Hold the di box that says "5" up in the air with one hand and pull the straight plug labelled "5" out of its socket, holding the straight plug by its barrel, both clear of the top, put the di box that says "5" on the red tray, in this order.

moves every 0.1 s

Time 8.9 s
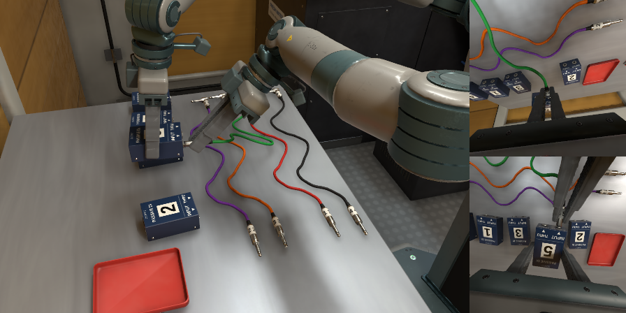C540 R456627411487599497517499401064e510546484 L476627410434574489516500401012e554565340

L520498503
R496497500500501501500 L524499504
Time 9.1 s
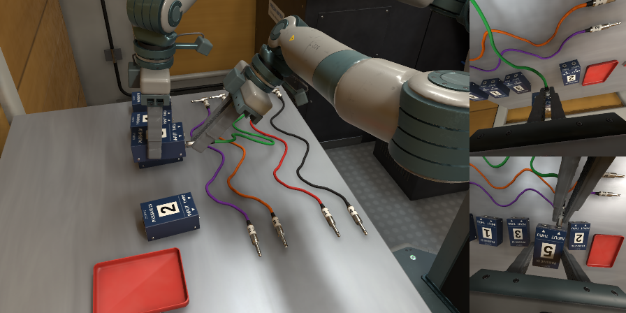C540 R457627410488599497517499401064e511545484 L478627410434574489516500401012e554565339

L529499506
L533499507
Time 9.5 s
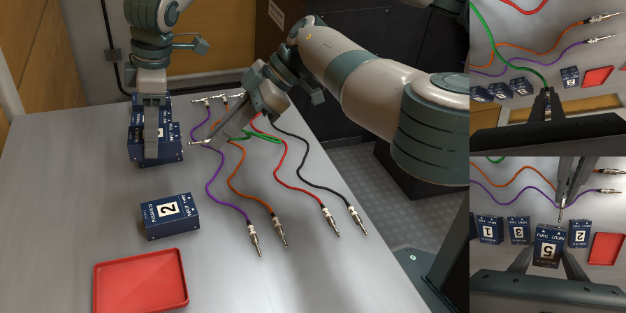C540 R455627411487599497516499401064e510546483 L486627412433574489516500401011e554565338

L514499501
hold
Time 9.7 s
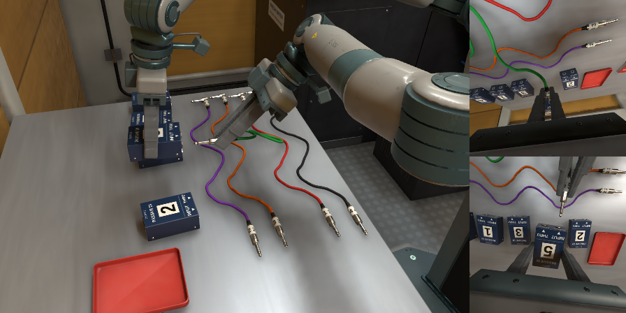C540 R455627411486599497516499401064e510546483 L489627412434574489516500401011e554565338

hold
hold
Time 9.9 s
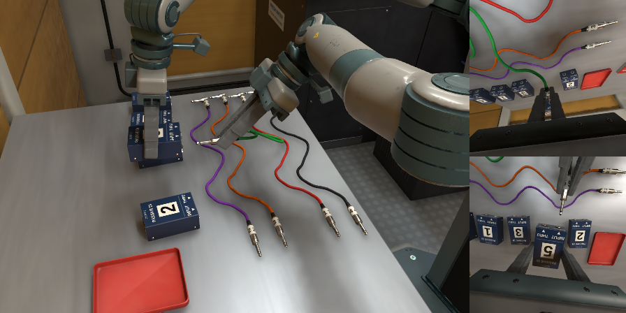C540 R455627411486599497516499401064e510546483 L489627412434574489516500401011e554565338

hold
hold
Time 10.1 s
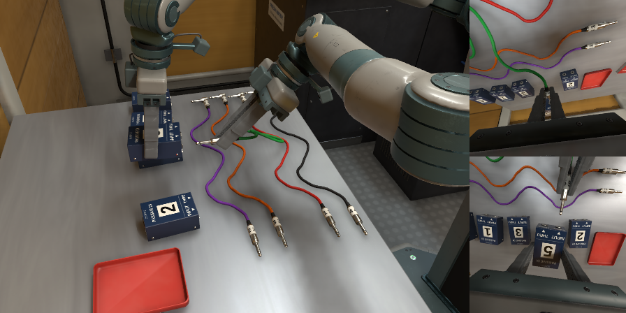C540 R455627411486599497516499401064e510546483 L489627412434574489516500401011e554565338

hold
L501500499
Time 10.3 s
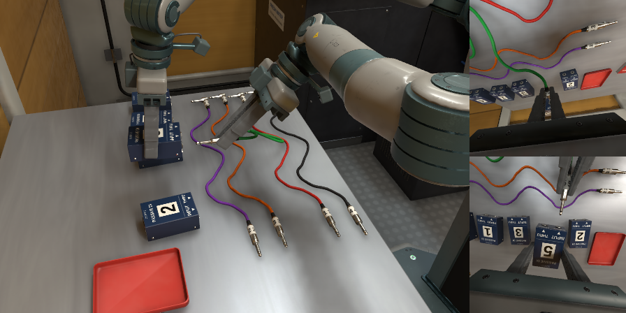C540 R455627411486599497516499401064e510546483 L489627412434574489516500401011e554565338

L497505498501500499500
L493512498501500497500e499507502
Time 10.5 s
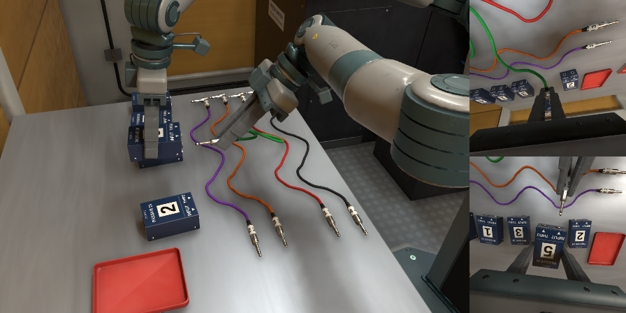C540 R455627411486599497516499401064e510546483 L488628412434575489516500401011e554565338

L485524496502500494500e498514503
L479534496502500492500e498519508
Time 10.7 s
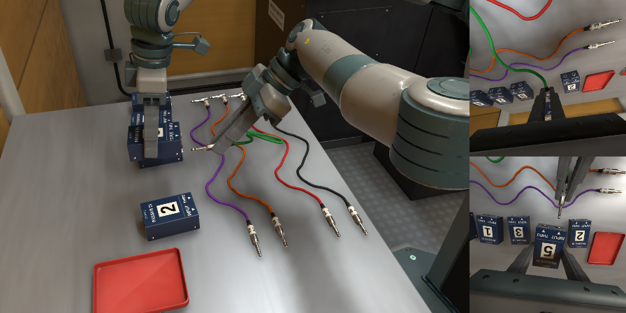C540 R455626411486599497516499401064e510545483 L486632412437577490516500401011e554566339

L476541494502500491500
L476540495502500493500
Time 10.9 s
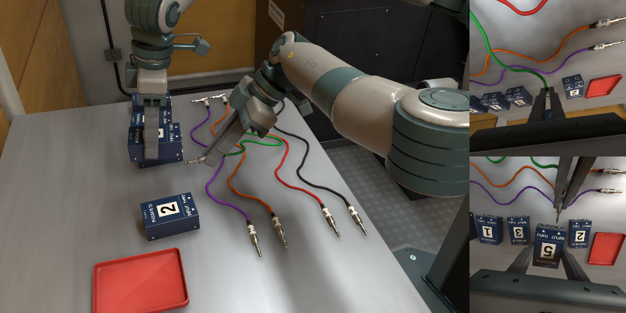C540 R455627411486599497516499401064e510545483 L482637411440580490516500401011e554570340

L479536496501500495500
L483532497
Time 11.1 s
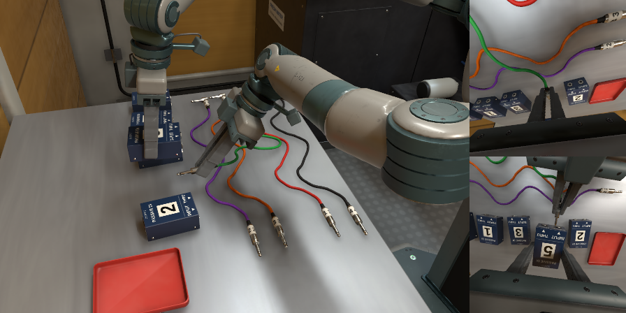C540 R455627411486599497516499401064e510545483 L478645410444582491516500401011e554575341

L487525497500500499500
L490521497
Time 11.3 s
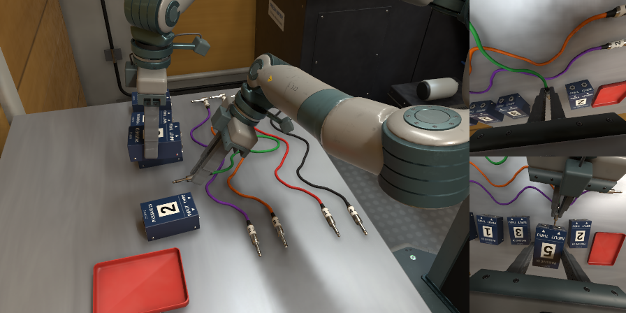C540 R455627411486599497516499401064e510545483 L475649410445583491516500401011e554578343

L494514498
L496510499
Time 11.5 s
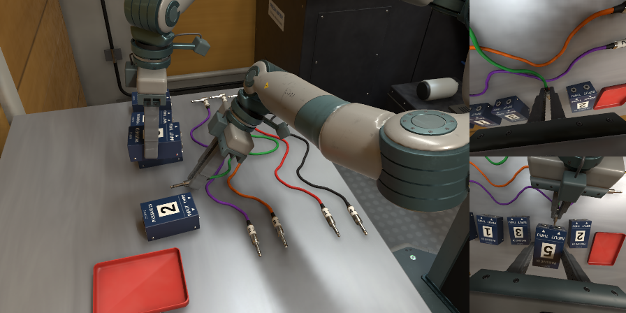C540 R455627411486599497516499401064e510545483 L474652409445583491517500401011e554580343

hold
hold
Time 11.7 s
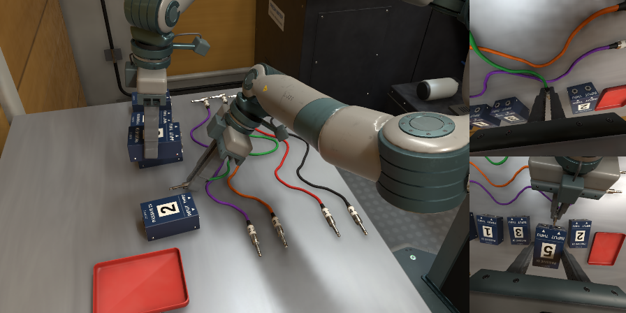C540 R455627411486599497516499401064e510545483 L473653410445583491517500401011e554581344

hold
hold
L502498499500500500515
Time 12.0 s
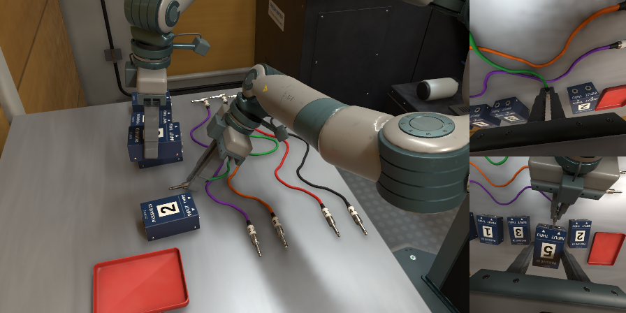C540 R455627411486599497516499401064e510545483 L473653410444583491516500401011e554581344

hold
hold
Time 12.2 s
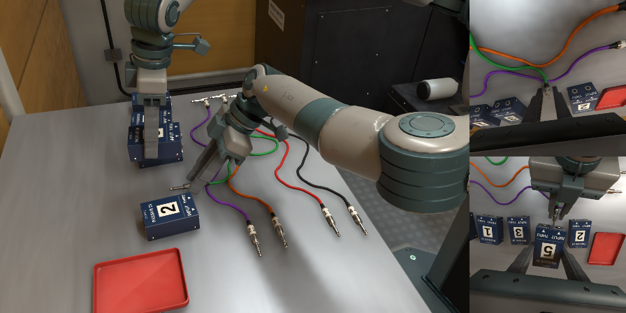C540 R455627411486599497516499401064e510545483 L473653409445583491516500401026e554581344

hold
L503495500
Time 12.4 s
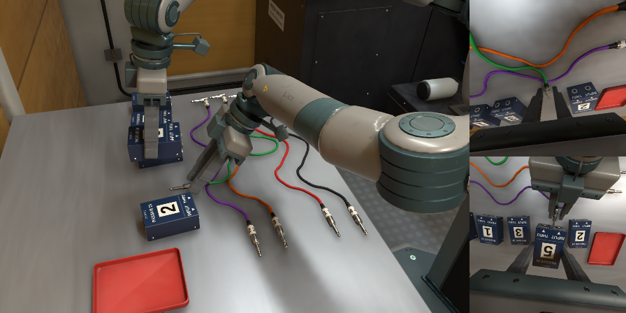C540 R455627411486599497516499401064e510545483 L473653409445583491516500401026e554581344

L507488501e499493500
R502498495 L513476502e499484496
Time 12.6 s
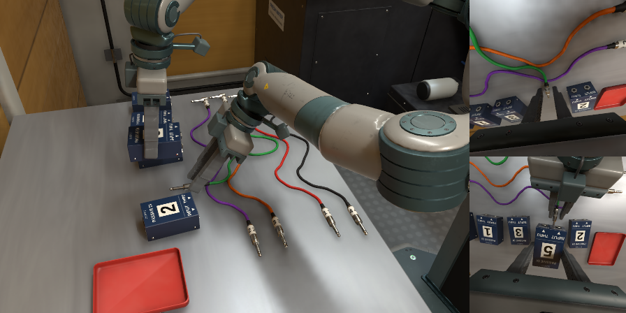C540 R455627411486599497516499401064e510545483 L474651410445583491516500401026e554580344

R502498487 L520461502e500475490
R503499472500499500500 L527451498e501469484
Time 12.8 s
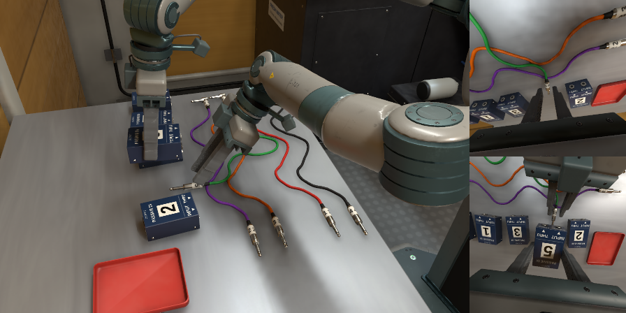C540 R455627410487599497516499401064e510545482 L476647410444583491516500401026e554577342

R503499455500498500500e496506455 L531446488e504467476
R503500440500497501500e497507442 L532452473e507470464
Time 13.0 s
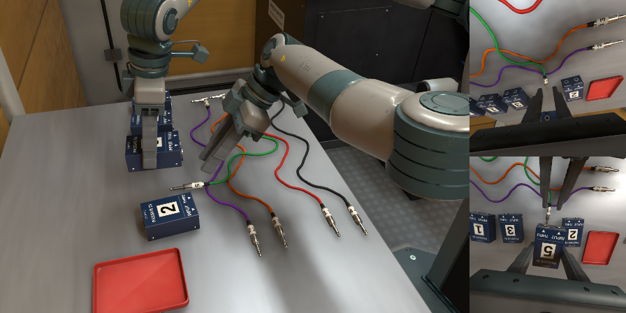C540 R455627402487599497517499402064e510546477 L482636409444582491516500401026e554571339

R503500431501497501500e499509432 L529463457e514476453
R504501428500497501500e502512426 L527476444e516484443
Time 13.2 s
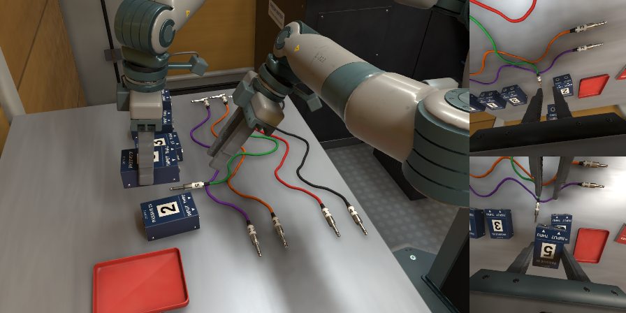C540 R456627390487599497519500402064e509547466 L487630402444582491516500401026e556566332

R505502427500497501500 L524484437e522489439
R504501428500497501500 L522489434e526494437
